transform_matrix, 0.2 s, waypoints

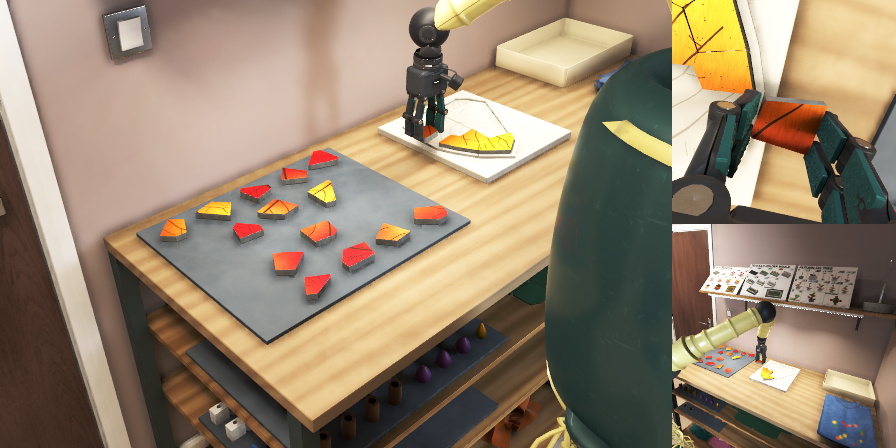R 753 -339 82, 0 1 -100, 10 99 1, 52. Base. Camera -217 861 855, 60 -57 -56, -70 -71 -3
matrix: -0.995 0.104 0.001 0.753 0.104 0.995 0.012 -0.339 0.001 0.012 -1.000 0.082; gripper: 0.052
base: 0.000 0.000 0.000

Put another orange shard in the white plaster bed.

matrix: -0.992 0.127 0.005 0.766 0.127 0.992 0.005 -0.387 -0.004 0.005 -1.000 0.076; gripper: 0.044
